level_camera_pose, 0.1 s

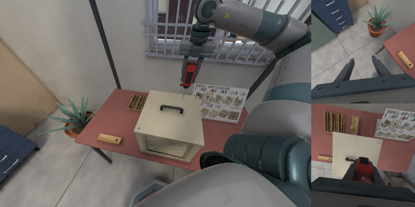R 159 285 442, -1 100 -1, 98 0 -21, 42. L -619 402 52, -33 91 26, 61 0 80, 69. Base. Camera 776, 0 72 69, 100 0 0
R540571360499600499598500479042 L345601263467591526561500580069 B500500500

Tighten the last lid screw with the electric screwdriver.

R558576372500600499598500479032
